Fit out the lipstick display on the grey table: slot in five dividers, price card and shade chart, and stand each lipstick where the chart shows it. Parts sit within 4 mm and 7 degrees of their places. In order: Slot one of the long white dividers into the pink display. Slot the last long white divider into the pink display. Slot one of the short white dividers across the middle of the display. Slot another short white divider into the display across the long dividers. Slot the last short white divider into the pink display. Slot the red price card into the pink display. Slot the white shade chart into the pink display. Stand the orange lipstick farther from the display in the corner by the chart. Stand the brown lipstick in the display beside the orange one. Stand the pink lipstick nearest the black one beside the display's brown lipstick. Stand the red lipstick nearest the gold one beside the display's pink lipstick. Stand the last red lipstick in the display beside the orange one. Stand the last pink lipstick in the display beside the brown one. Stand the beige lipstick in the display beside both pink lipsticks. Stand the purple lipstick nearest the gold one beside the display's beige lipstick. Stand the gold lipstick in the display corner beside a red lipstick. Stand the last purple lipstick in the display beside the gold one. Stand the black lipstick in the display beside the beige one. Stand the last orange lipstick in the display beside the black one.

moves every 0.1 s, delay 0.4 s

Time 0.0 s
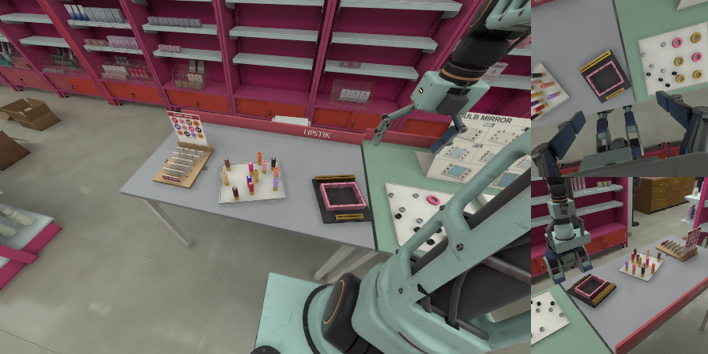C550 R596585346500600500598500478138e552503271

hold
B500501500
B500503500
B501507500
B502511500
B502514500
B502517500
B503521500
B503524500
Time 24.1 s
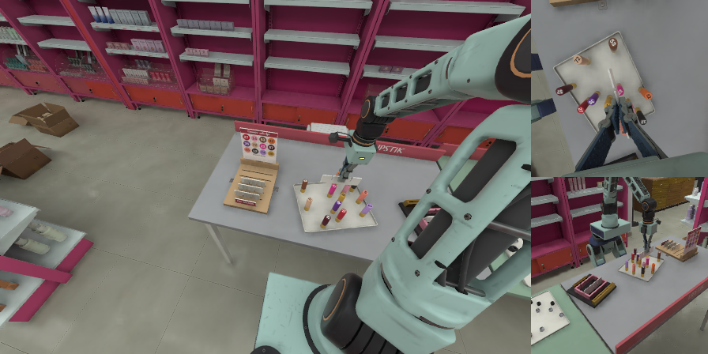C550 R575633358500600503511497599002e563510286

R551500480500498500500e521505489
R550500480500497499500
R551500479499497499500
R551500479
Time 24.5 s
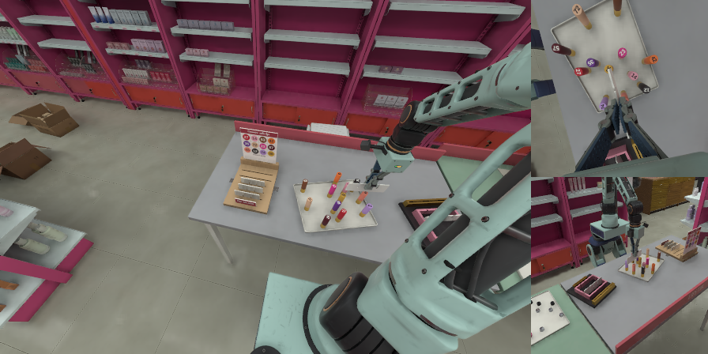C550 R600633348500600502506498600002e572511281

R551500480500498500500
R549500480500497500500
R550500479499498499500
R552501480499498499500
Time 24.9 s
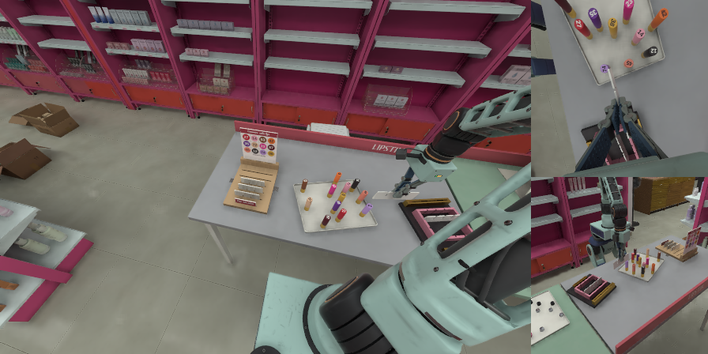C550 R620633340500600502502498600002e580514278

R551502481500497499500
R548508481500498499500
R544516482499498499500
R532524487
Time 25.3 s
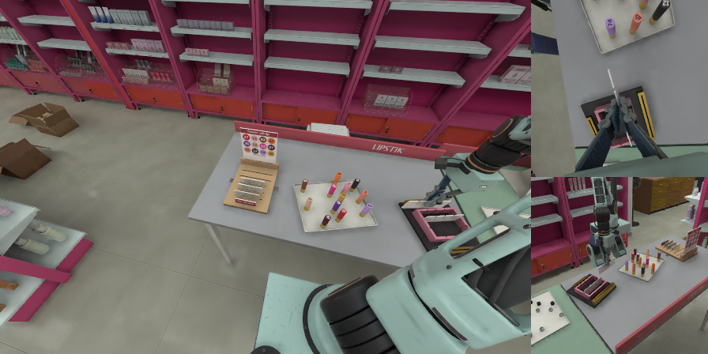C550 R642633331499600501499499600002e590519275

R518527493
R506520498
R501512500
R499505500
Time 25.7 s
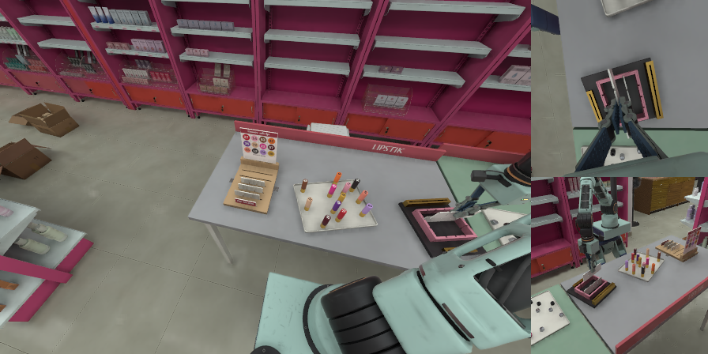C550 R665638322499600500495500600002e604531273

hold
hold
R500503500
R501507500
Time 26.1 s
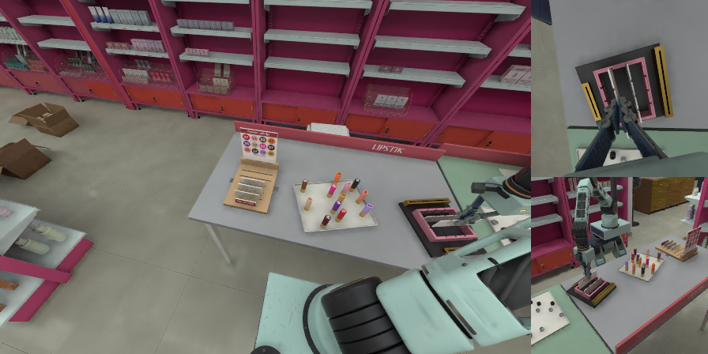C550 R668645321500600500495500600002e606534274

R501506501
R500502503
R499501500
R500501498
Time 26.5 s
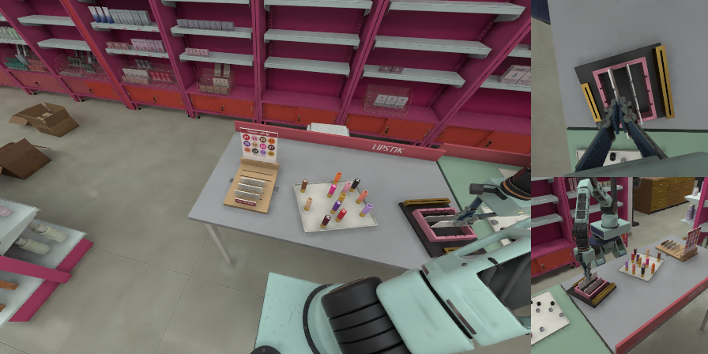C550 R668647321500600500495500600002e606534274

R500501499
R500501501
hold
R500501500
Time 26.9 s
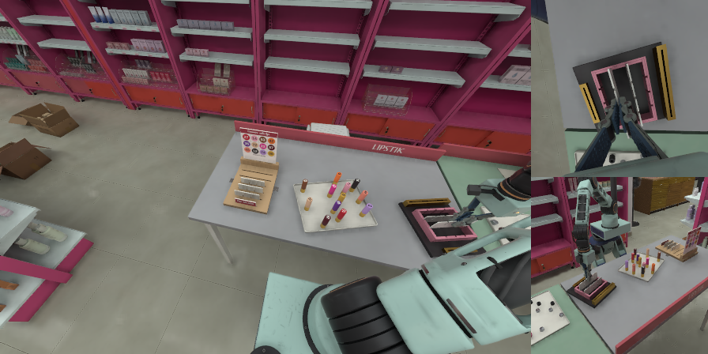C550 R668648321500600500495500600002e607535274

hold
hold
hold
R500508500
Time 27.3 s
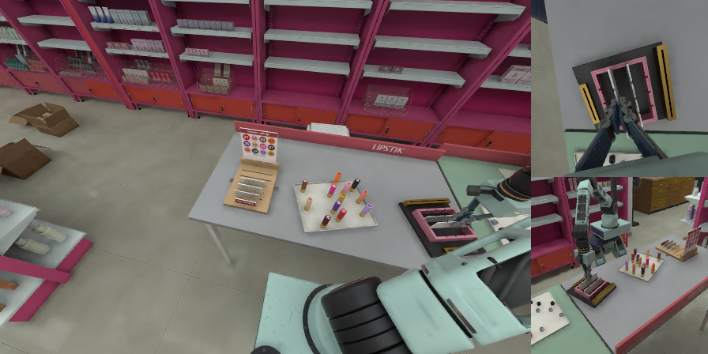C550 R668648321500600500495500600002e607535274

R500515500
R500515500
R500510500500499500510
R500505500
hold
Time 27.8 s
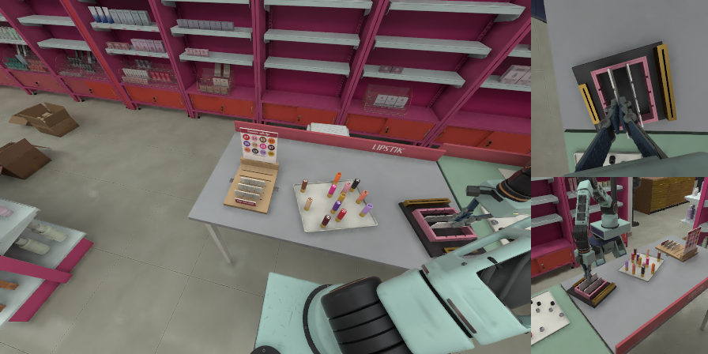C550 R668651321500600500495500600002e608537275

hold
hold
hold
R500490500
